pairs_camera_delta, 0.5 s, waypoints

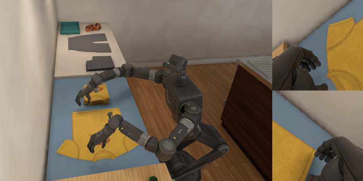R -385 99 1743, -6 83 55, -97 8 -23, 43, tips 15 18 125, 21 76 125, 4 76 125, -12 77 122, -27 78 109. L -225 334 1383, -5 83 55, 97 -9 23, 43, tips 15 -18 124, 21 -75 125, 4 -76 125, -12 -76 122, -27 -78 109. Base. Camera 1153, 6 -83 -55

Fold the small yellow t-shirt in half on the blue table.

R: position x=-8 y=+15 z=+9 grip=+1 thumb thumb_x=+0 thumb_y=+0 thumb_z=+0 index index_x=+0 index_y=-1 index_z=+0 middle middle_x=+0 middle_y=+0 middle_z=+0 ring ring_x=+0 ring_y=+0 ring_z=+0 little little_x=+0 little_y=+0 little_z=+0 | L: position x=-64 y=+19 z=+20 rotation rx=-0.1 ry=-0.4 rz=+0.4 grip=-1 thumb thumb_x=+0 thumb_y=+0 thumb_z=+0 index index_x=+0 index_y=+1 index_z=+0 middle middle_x=+0 middle_y=-1 middle_z=+0 ring ring_x=+0 ring_y=+0 ring_z=+0 little little_x=+0 little_y=+0 little_z=+0 | base forward=+0 left=+0 turn_left=+0.0
